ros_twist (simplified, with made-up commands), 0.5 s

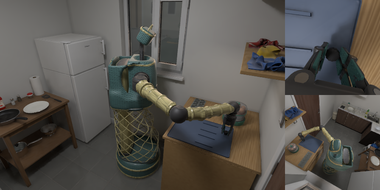R 806 -385 51, 0 0 -100, 86 -51 0, 33. Base. Camera 320 -1563 956, -15 87 -47, 99 17 0

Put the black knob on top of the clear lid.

twist: {linear: {x: 0.073, y: 0.120, z: 0.192}, angular: {x: 0.00, y: 0.00, z: 1.12}}
gripper: {position: 0.025}
cmd_vel: {linear: {x: 0.000, y: 0.000}, angular: {z: 0.000}}
